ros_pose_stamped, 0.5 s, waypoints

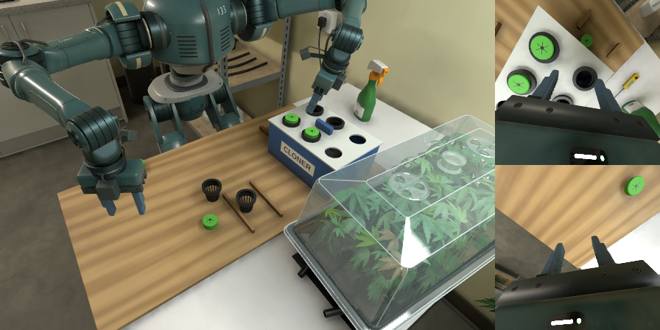R 520 -395 164, 0 0 -100, 49 87 0, 52. L 431 202 186, -23 -11 -97, -49 87 2, 69. Base. Camera 1003 -400 681, -61 39 -68, 53 85 1
right_pose: {position: {x: 0.5197, y: -0.3952, z: 0.1642}, orientation: {x: 0.251, y: 0.968, z: 0.002, w: 0.001}}
right_gripper: {position: 0.0519}
left_pose: {position: {x: 0.4307, y: 0.2021, z: 0.1861}, orientation: {x: 0.254, y: -0.959, z: 0.023, w: 0.126}}
left_gripper: {position: 0.0689}
base: {forward: 0.0000, left: 0.0000, turn_left: 0.000}

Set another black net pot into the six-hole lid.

right_pose: {position: {x: 0.5196, y: -0.3956, z: 0.1642}, orientation: {x: 0.251, y: 0.968, z: 0.002, w: 0.001}}
left_pose: {position: {x: 0.4940, y: 0.0291, z: 0.1833}, orientation: {x: 0.122, y: -0.992, z: -0.012, w: -0.015}}
base: {forward: 0.0000, left: -0.0001, turn_left: 0.000}
